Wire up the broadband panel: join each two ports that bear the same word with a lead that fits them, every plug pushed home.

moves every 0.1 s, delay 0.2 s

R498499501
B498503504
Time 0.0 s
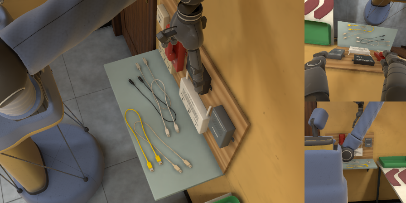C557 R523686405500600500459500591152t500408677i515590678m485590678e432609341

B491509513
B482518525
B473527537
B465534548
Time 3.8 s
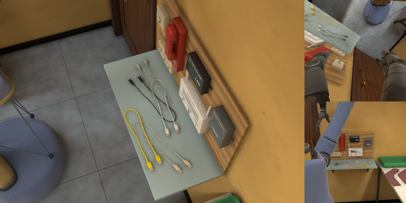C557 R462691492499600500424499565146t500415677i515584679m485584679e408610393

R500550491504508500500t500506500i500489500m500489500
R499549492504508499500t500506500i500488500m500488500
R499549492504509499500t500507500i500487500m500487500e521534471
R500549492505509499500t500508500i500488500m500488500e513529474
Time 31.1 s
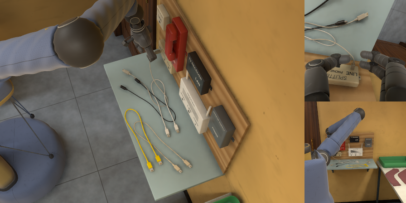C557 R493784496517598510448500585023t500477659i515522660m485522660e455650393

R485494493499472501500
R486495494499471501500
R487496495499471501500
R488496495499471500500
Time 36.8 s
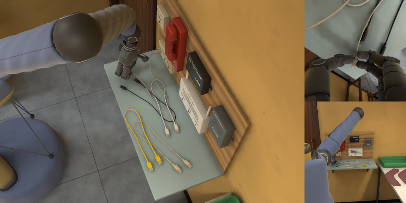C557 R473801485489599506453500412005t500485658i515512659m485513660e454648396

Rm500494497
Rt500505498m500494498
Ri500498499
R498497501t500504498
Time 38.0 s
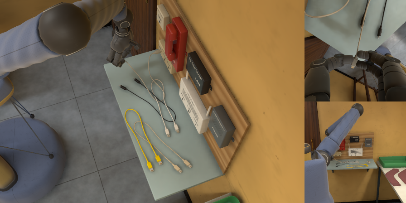C557 R466786493490599507441500419006t500485659i515513660m485513661e448640396

R480470521500515500500e495494502
R481470519500515500500e503504496
R482469518500515500500e502503496
R483468517500516501500
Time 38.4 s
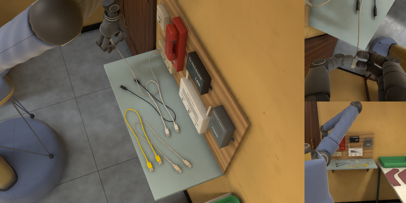C557 R457774502493599508425500434006t500485659i515513659m485513661e444635398

R484466518500515501500
R485465517500515500500e496496501
R486464516500514500500e502502499
R486463515500513501500e499498501
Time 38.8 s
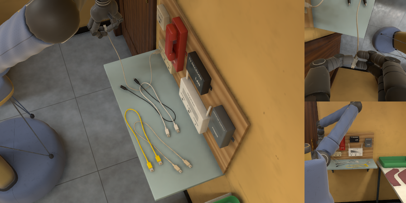C557 R452763508494599510413500450006t500485659i515513659m485513661e442632398

R487462516500512501500e491489505
R487463516500511500500e494493505
R489469512500508500500e504503503
R492478508500505500500e505505502
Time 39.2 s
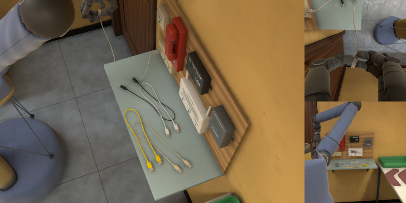C557 R446748515496599510405500469006t500485659i515513659m485513661e439629399

R496487504500503500500
R497493502t500504498i500499499m500495498
hold
hold
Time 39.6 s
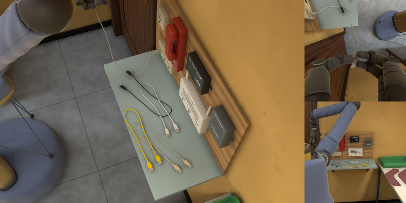C557 R443737520498599511402500479006t500485659i515513659m485513661e439629401

hold
hold
hold
hold
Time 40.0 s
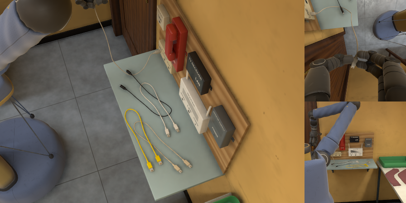C557 R443736520498599510402500480006t500485659i515514659m485513661e439629401

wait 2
R506500490500505500500
R516501480501511500500
R526503474502518500500
R532504473502524500500
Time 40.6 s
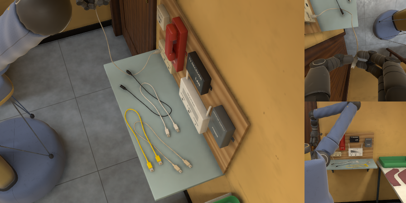C557 R445737517498599510401500484006t500485659i515514659m485513661e439629399

R534505477501527499500i500498499
R533505481501528499500t500505497i500497499m500494497
R533505484501528498500t500506497
R533505484501529498500e509516488
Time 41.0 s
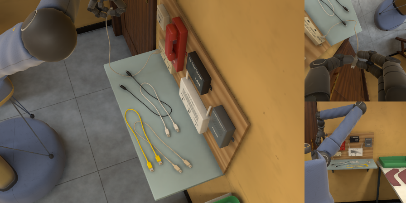C557 R459739507502599513402499518006t500485659i515514659m485513661e441637388

R533505485501529498500
R535506487501528498500t500505497
R538506490501528497500
R538507493501527497500e497492509
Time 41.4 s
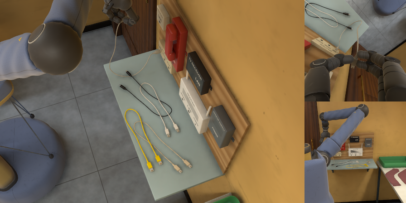C557 R474742501509599513417500556006t500485659i515513659m485513661e444643383

R533506496500521498500e495487512
R525502499500514498500
R517501501500509498500
R512501502500506498500t500503498i500499500m500495498
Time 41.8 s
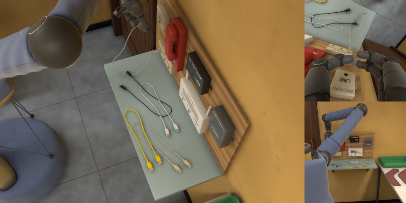C557 R488745498514598510439501579006t500485659i515513659m485513661e444641386

R506500502500503499500
R503499502
Rt500504498
R500498500500501499500
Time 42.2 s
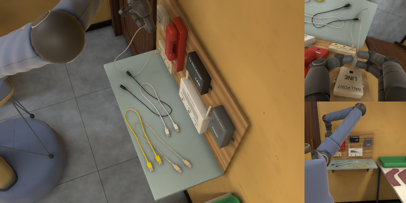C557 R494746499517598509447501585006t500484659i515513660m485513661e445641389

Rm500496498
hold
hold
R500497501501498501500
R502495502501496502500
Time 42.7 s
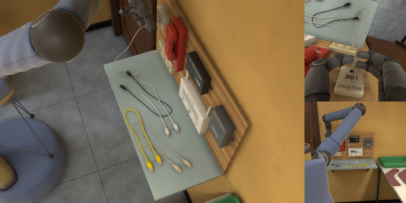C557 R495746499517598509448502585006t500484659i515513660m485513661e445640389

R506495502500496502500
R508497504500498501500
R508499504
R506500503
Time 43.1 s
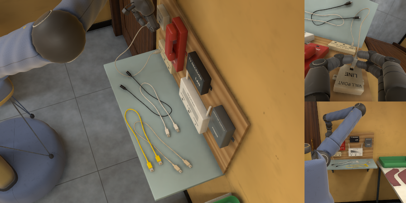C557 R497745500515598510444500583006t500484659i515513660m485513661e446641390

R504501502500500500500
R502501502
R501502502
R501502501
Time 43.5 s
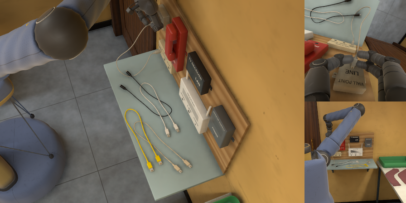C557 R500746501514599510444500583006t500484659i515513660m485513661e447641392

R500502501
R501501501i500498499m500495498
hold
R501499501
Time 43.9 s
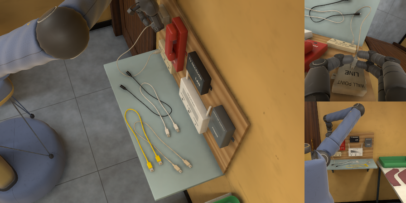C557 R500747502514598510444500583006t500484659i515514660m485513661e447641393

R502497501
R503495502t500505497i500497498
Rm500494497
hold
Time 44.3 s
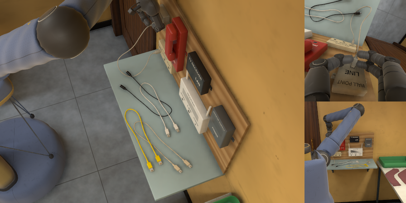C557 R501747502514598510444500583006t500484659i515514660m485513661e448641393

Rt500506497
Ri500497499
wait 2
R499498501t500505497i500498499m500495497
R498499500t500501498i500501500m500499498
Rt500496500i500505501m500505499
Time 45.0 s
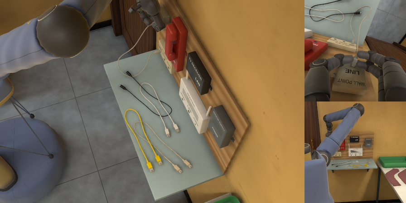C557 R502747502514598510444500583006t500485659i515513659m485513661e448641394

Rt500495500i500506501m500506499
R496498499500503500500t500495500i500506501m500506500
R494499498500506500500t500497500
R492499497500507500500t500499500i500501500m500501500
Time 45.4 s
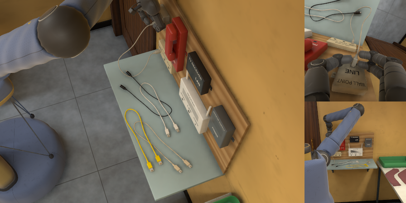C557 R502747502514598510444500583012t500481658i515517660m485516660e448641393

R493499498500506500500
R495499499500504500500
hold
hold
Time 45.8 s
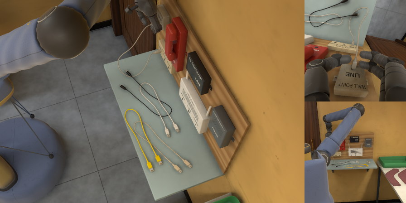C557 R499747501515599509452500588018t500479658i515520660m485520660e447641393

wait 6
R498498500t500506500i500495500m500495500
hold
Ri500495500m500495500
R498499500t500503500i500495500m500495500
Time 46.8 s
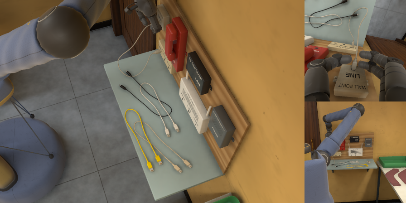C557 R499747501515599508453500588013t500482659i515518660m485517660e447641393

Rt500503500i500495500m500495500
Rt500503500i500495500m500501500
Rt500498500i500495500
Ri500495500
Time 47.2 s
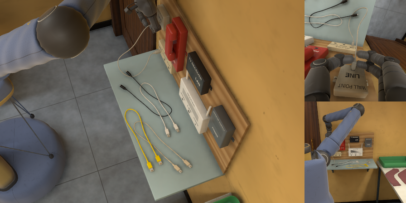C557 R499748501515599508453500588004t500485659i515512660m485513661e447641393

R499498501i500495500
R500498501i500494500
R503498502t500501499i500499499m500499499
R507498503t500509496i500495496m500493497
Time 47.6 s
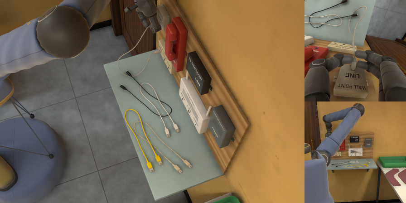C557 R499748501515599508453500588005t500483659i515507661m485515660e447641393

R510498504t500516491i500490493m500487494
R510498505t500520487i500485490m500484491
R507499504
Rt500518489i500487492
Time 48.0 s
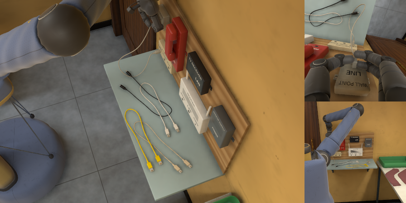C557 R502747502515599508453500588000t500486658i515505659m485514659e448641395

hold
hold
R500498502
R497498500t500512493i500494496m500488494
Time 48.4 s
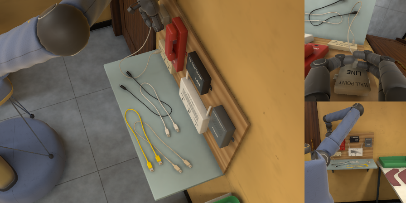C557 R502748502515598509453500588000t500488657i515503658m485514659e448641395

Rt500501498i500507500m500498498
Rt500491502i500515502m500506500
Rt500490502i500517502m500507500
Rt500490502i500516502m500507501
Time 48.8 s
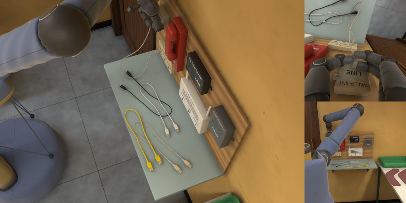C557 R502748502515598509453499588002t500486657i515507658m485515659e448641394

Rt500496501i500508501m500504501
Rt500499500i500502501m500501501
Ri500499500
Rt500501500
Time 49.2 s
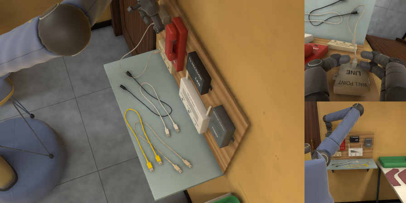C557 R502748502515599508453500588023t500476659i515523660m485522660e448641395

Ri500499500
hold
R498498500
R496495499
R493491498
R486487495
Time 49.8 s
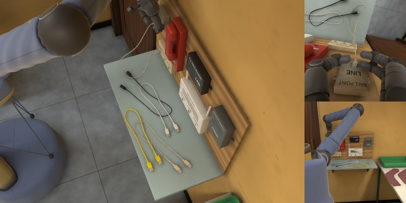C557 R502747502515599508453500588021t500477659i515521660m485522660e448641394

R480485491
R478489479
R480495466
R489504452500503500500
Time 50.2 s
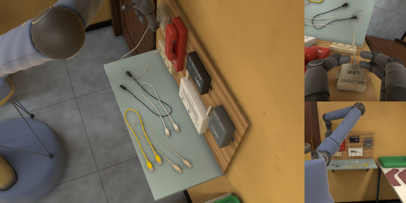C557 R496743499515598509453500588021t500477659i515521660m485522660e445640391

R498510443500506501500
R504514442499510501500
R506514445498512501500e485513466
R509515447498515501500e469483480
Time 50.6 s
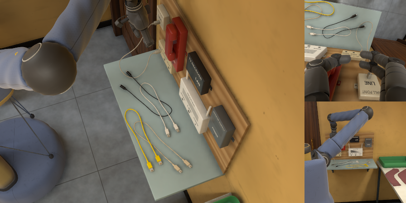C557 R493745478515598509458498591021t500477659i515521660m485521660e441648372

R510514446498517500500e461470487
R511515444499518500500e471486483
R513517444499519501500e484506477
R515518444500520501500e491515477
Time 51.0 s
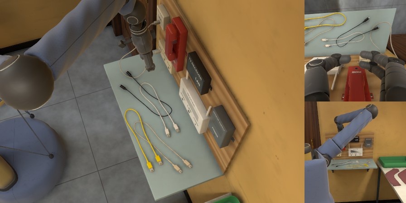C557 R497752456516599504479499598021t500477659i515521660m485521660e430645361

R515519446499521501500
R513517448499521500500
R513517449499521500500
R514518448499521500500
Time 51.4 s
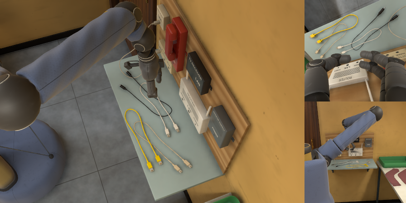C557 R503759435514599501504499600021t500477659i515521660m485521660e424649351

R515520448499520501500
R516520448499520501500
R516521448499520500500e499509492
R515522448499519500500
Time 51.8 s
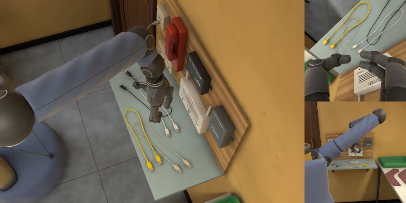C557 R509768414512599497533499594021t500477659i515521660m485521660e421654344

R515523448499518500500
R516526449500516500500
R516530451500514500500
R512527462499510500500
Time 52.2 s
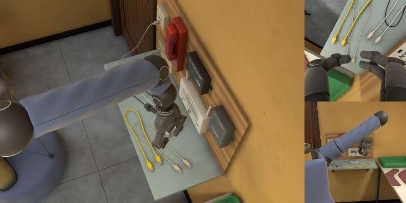C557 R517779389509599493560500580021t500477659i515521660m485521660e420658340

R507522476499507499500
R503514489499504499500
R500507496
R500502500
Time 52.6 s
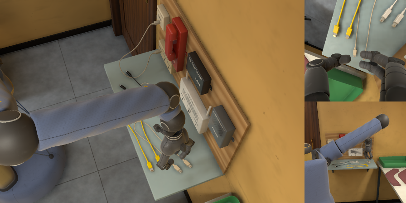C557 R522791375508599492571500571021t500477659i515521660m485521660e422664338

hold
hold
hold
hold
R499506499502501497500
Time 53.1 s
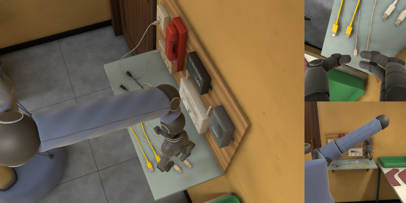C557 R522792374508599492571500570021t500477659i515521660m485521660e422665337

R500514498505501495500
R500520497505501494500
R500521497504501495500
R500520499
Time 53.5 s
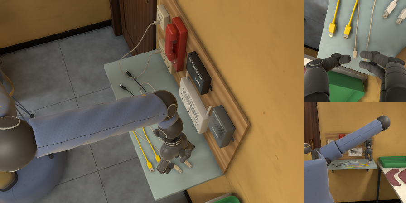C557 R522795374511599495572496570021t500477659i515521660m485521660e420667335

R499516499501500499500
R499511500
R498506499
R494501496
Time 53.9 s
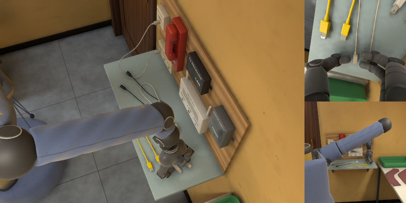C557 R523805373515599498572490569021t500477659i515521660m485521660e420671332

R491499493
R489498491
R489498491
R494495495
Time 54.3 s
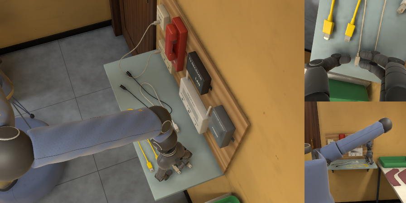C557 R521806372516599498572490569021t500477659i515521660m485521660e418671331

R499491500
R503484504
R504478505
R506477506500498500500
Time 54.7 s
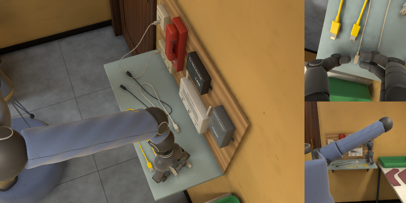C557 R519804370516599498572490569021t500477659i515521660m485521660e416669330

R508480507500495500500
R513484511500494500500
R517486515500495500500
R520489516500496500500
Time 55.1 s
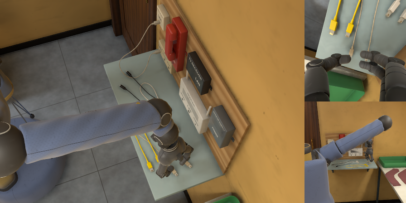C557 R523795373516599499569490572021t500477659i515521660m485521660e416667332

R519491515500497500500
R513494510500498499500
R507496506
hold
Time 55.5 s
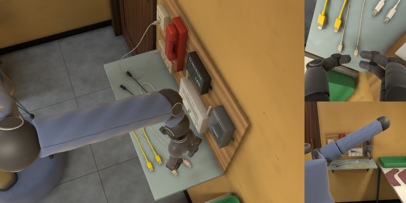C557 R531792379515599500565490576021t500477659i515521660m485521660e422668335

hold
hold
R501505502
R502512503500499500500
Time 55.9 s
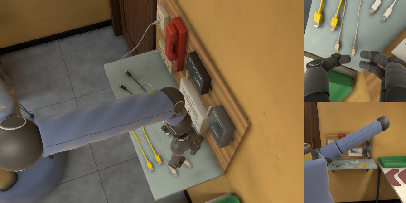C557 R532792380516599500564489576021t500477659i515521660m485521660e423668336

R503518503
R502520502
R500519501
R499514500
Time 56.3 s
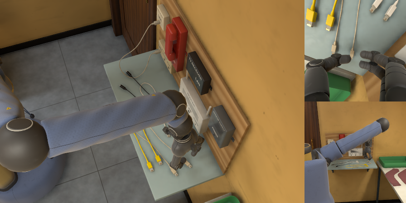C557 R534797381516599500563490577021t500477659i515521660m485521660e426671336

R499509501
R500506501
R503503504
R506503507t500499501
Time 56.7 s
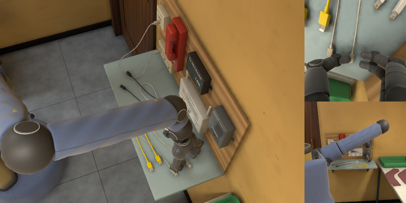C557 R534804381516599500563490577021t500478658i515521660m485521660e428674337

R504504505t500498501
R500505501
R498506498t500497503
R497507498
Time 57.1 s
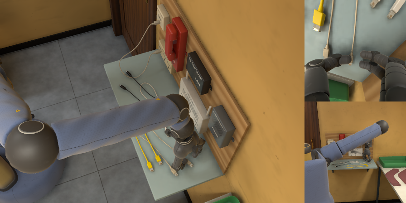C557 R535804382516599500563490577020t500479656i515521660m485521660e430676337

R498507499t500495506
R499507500t500493507
R499507500t500492508
Rt500490509
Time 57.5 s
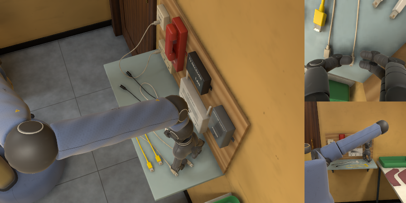C557 R535805382516599500563490577017t500481654i515521660m485521660e430676337

Rt500489510
Rt500488511
Rt500487511
R498502500t500486512
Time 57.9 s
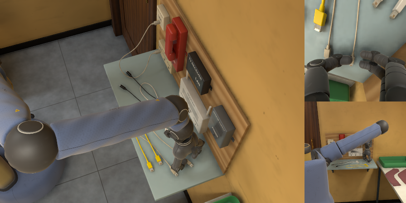C557 R535805382516599500563490577017t500481654i515521660m485521660e430676337

R498498500
R497500499t500486511
R497503498
R498505499t500493505
